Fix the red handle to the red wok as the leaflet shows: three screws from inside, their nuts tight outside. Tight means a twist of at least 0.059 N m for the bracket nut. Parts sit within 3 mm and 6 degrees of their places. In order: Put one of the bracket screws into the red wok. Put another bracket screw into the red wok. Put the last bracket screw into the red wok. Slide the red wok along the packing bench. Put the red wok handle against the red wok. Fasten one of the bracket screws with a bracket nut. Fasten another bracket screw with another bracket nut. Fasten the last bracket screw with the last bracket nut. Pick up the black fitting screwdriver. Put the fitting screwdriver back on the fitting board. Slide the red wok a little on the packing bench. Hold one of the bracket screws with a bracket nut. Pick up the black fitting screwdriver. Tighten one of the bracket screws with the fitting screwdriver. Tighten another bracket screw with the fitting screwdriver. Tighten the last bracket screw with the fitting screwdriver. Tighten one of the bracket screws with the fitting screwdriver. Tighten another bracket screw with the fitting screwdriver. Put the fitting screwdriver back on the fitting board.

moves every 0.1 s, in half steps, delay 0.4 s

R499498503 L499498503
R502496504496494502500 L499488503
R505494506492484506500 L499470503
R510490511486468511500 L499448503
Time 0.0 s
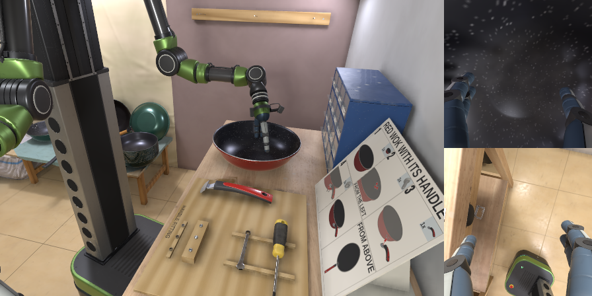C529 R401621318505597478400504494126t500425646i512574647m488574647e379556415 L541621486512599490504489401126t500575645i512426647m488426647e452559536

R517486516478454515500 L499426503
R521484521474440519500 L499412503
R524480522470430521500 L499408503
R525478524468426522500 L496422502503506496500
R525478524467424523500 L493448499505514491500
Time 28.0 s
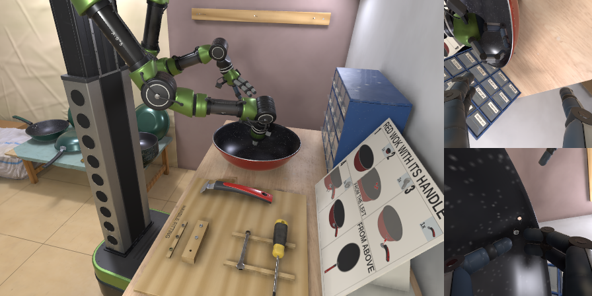C529 R544621511524541588535412531015t500483629i512516631m488515630e451565462 L530598539559567455488562578126t500575645i512426647m488426647e417573569

R452442377484500494500
R447454377479502488500
R444466380469502482500
R442476384463502478500
R444484389457500481500
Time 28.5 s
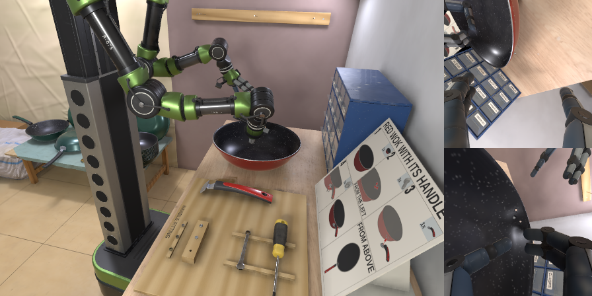C529 R537608490524542588535412533016t500483629i512516631m488516630e443569455 L529598539559567455488562578126t500575645i512426647m488426647e418573569

R446490393454498482500
R449496398452496488500
R448500401450494493500
R449502403449492500500
R448502401449492505500
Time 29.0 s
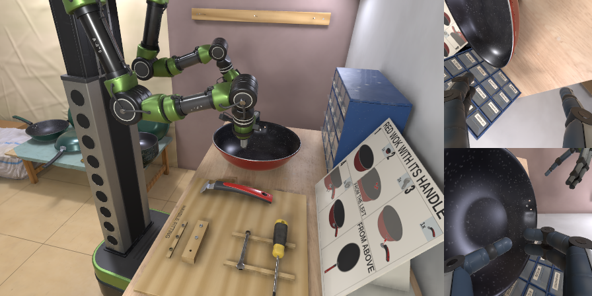C529 R525601463530557576526418551016t500483629i512516631m488516630e432573452 L529598539559567455488562578126t500575645i512426647m488426647e418573569

R449504398450492511500
R448504396451492515500
R446504393454494520500
R444506389457496525500
R444506383459498531500
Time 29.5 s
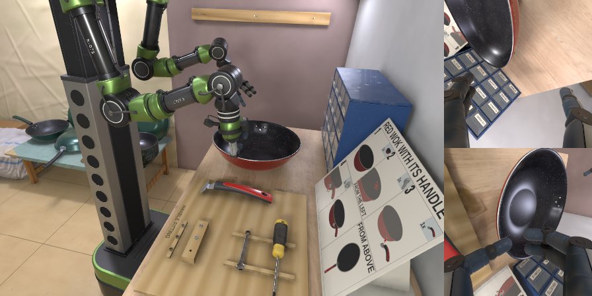C529 R515601442531578555520438576016t500483629i512516631m488516630e425575453 L530598539559567455488562578126t500575645i512426647m488426647e418573569

R441506377463500533500
R439510374464502531500
R439518374464502526500
R442530375467500518500
R446542375468498511500
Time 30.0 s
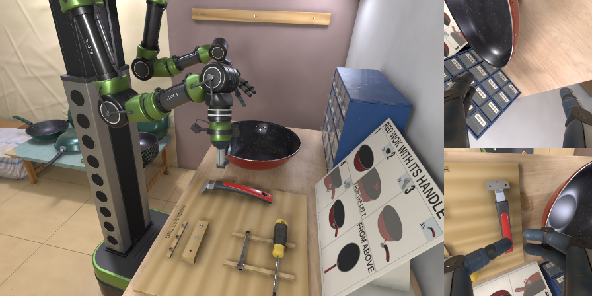C529 R504602420517594529523467592016t500483629i512516631m488516630e424575452 L529598539559567455488562578126t500575645i512426647m488426647e418573569

R453560379476496505500
R459574387484496503500
R468576402
R477568420
R486546449
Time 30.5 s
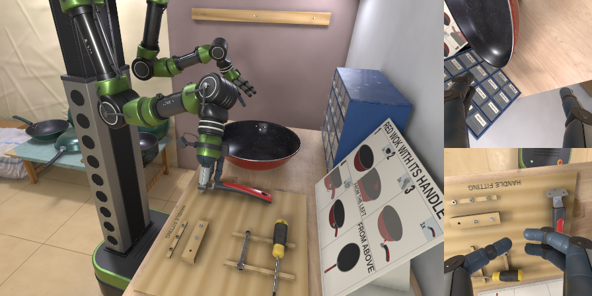C529 R492607394501600507527493596016t500483629i512516631m488516630e425575449 L530598539559567455488562578126t500575645i512426647m488426647e418573569

R491524473
R496508491
hold
hold
hold
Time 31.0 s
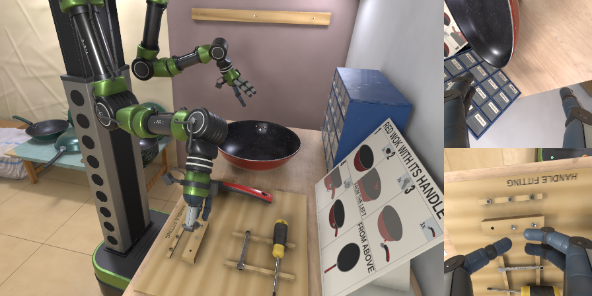C529 R486619376499600501526499597016t500483629i512516631m488516630e424574445 L529598539559567455488562578126t500575645i512426647m488426647e418573569

R501514502496500500500
R503526501492500502500
R501536502490500503500
R500534500492500502500
R500530500494500501500
